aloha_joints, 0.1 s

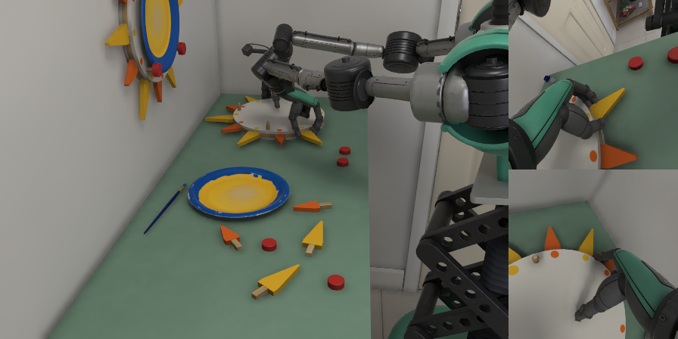R joints 79 21 -51 51 30 -88 66, 702 -260 36, -13 14 -98, 66 -73 -19, 96, tips 15 -13 123, 25 109 123, 7 108 125, -10 41 66, -21 39 60. L joints 91 -14 -86 23 118 -87 -97, 533 -119 22, 0 -1 -100, 66 75 -1, 30, tips 19 -26 124, 25 -71 125, 6 -71 126, -10 -43 56, -22 -42 51. Torso joints 191. Base. Camera 18 1131 603, 42 -78 -46, -89 -46 -3
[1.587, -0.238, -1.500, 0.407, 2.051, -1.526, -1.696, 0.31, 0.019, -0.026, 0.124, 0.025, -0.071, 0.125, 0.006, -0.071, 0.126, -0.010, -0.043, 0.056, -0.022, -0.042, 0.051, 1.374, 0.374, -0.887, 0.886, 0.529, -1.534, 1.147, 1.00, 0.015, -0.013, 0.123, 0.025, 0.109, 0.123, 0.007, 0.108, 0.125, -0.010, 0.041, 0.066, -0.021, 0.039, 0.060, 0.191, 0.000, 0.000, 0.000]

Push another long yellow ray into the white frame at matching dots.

[1.568, -0.315, -1.345, 0.265, 1.891, -1.564, -1.750, 0.16, 0.021, -0.071, 0.100, 0.021, -0.046, 0.117, 0.005, -0.045, 0.114, -0.011, -0.043, 0.056, -0.022, -0.042, 0.051, 1.370, 0.369, -0.888, 0.891, 0.534, -1.542, 1.152, 0.97, 0.015, -0.012, 0.123, 0.022, 0.094, 0.127, 0.007, 0.104, 0.125, -0.010, 0.041, 0.066, -0.021, 0.039, 0.060, 0.192, 0.000, 0.000, 0.000]
